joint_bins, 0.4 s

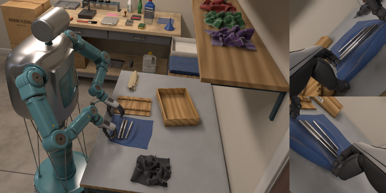R joints 40 35 -79 116 4 -78 77, 391 -99 829, 1 0 -100, 100 7 1, 1, tips 16 39 123, 21 54 124, 4 55 124. L joints 45 37 -96 117 -13 -79 95, 384 104 823, 21 -1 -98, -97 6 -21, 59, tips 15 -8 125, 21 -82 125, 4 -82 126. Torso joints 365. Base. Camera 673 -1177 1960, -7 80 -59, 99 13 6

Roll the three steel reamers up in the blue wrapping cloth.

127 128 128 130 127 126 128 0 128 128 128 128 128 128 128 128 128 129 128 130 130 136 127 125 160 128 127 128 128 128 128 128 128 128 128 128 128 128
